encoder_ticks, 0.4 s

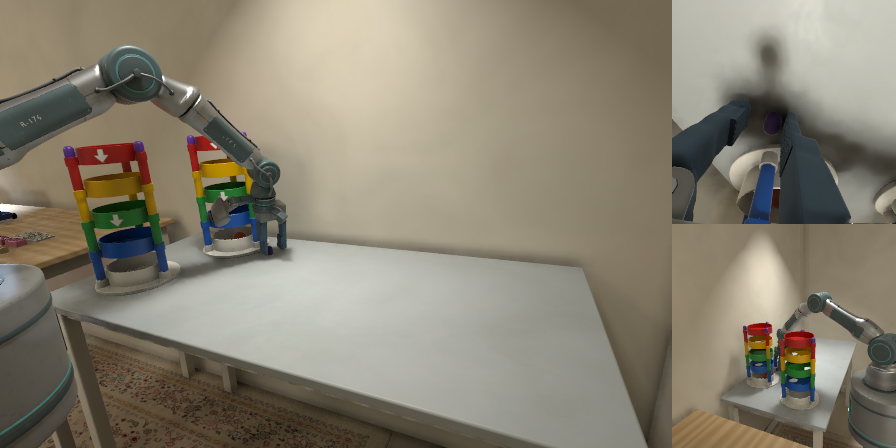R joints 21 58 76 16 44 -92, 674 -195 21, 10 17 -98, -86 50 0, 42. Torso joints 94. Base. Camera -182 -865 397, 86 43 -28, 43 -90 -6
2287,2713,2917,2233,2553,997,42,94,0,0,2048

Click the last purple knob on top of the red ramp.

2287,2718,2913,2234,2552,996,2,94,0,0,2048
